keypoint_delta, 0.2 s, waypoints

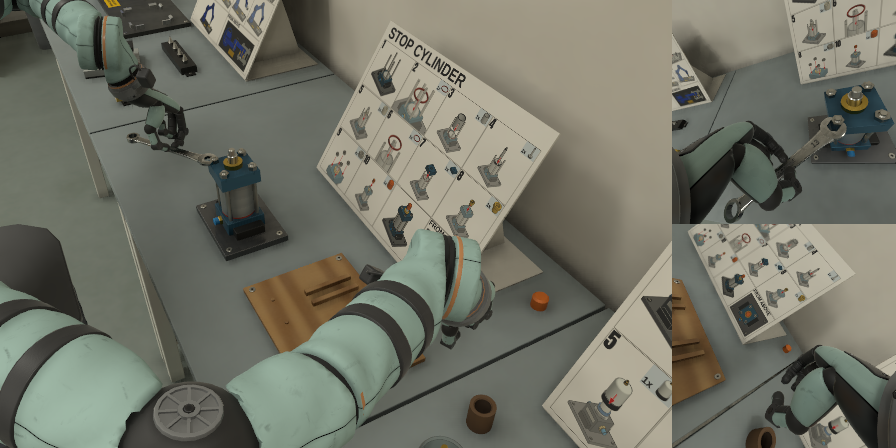R 148 579 494, 0 100 0, 67 0 74, 6, tips 15 26 91, 15 53 92, 6 36 62. L -274 564 872, 7 92 -39, -45 -32 -83, 2, tips 15 -27 91, 15 -47 91, 5 -37 52. Camera 687, 0 64 77, 100 0 0

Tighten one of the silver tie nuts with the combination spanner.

R500500500502499504496500497t500499500m500500500 L510500508492502504490499495t501493497i501504498m500500500
